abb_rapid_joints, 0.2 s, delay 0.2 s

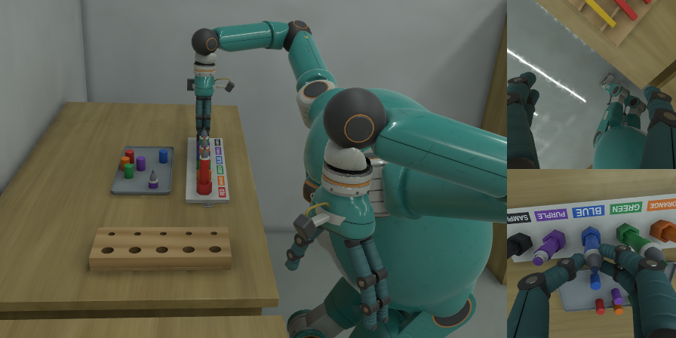R joints 96 119 -58 121 114 -87 -57, 383 -403 116, 0 4 -100, 5 100 4, 15, tips 0 -16 145, 12 16 146, -12 15 146. L joints 111 147 -61 119 -58 106 -49, 239 498 215, 0 0 -100, 57 -82 0, 126, tips 0 75 145, 12 -74 147, -12 -74 147. Torso joints 342. Base. Camera 434 1098 653, -12 -91 -40, -99 11 5
T_ROB_R: MoveAbsJ [96.3,118.7,-57.9,121.3,113.6,-87.2,-56.8], vmax, fine, tool0;
T_ROB_R: g_MoveTo 14.7;
T_ROB_R: Set_thumb [0.0,-15.9,144.8];
T_ROB_R: Set_index [11.5,16.3,146.3];
T_ROB_R: Set_middle [-11.5,15.5,146.1];
T_ROB_L: MoveAbsJ [110.7,146.8,-61.1,119.2,-58.3,105.7,-49.2], vmax, fine, tool0;
T_ROB_L: g_MoveTo 126.1;
T_ROB_L: Set_thumb [0.0,75.1,145.5];
T_ROB_L: Set_index [11.5,-74.1,146.5];
T_ROB_L: Set_middle [-11.5,-74.1,146.5];
Set_torso [341.6];
Set_base [0.0,0.0,0.0];

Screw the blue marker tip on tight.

T_ROB_R: MoveAbsJ [91.6,120.4,-53.5,123.3,113.1,-84.8,-1.9], vmax, fine, tool0;
T_ROB_R: g_MoveTo 0.3;
T_ROB_R: Set_thumb [0.0,-1.8,138.7];
T_ROB_R: Set_index [11.5,4.9,141.7];
T_ROB_R: Set_middle [-11.5,5.8,142.7];
Set_base [-0.1,0.0,0.0];
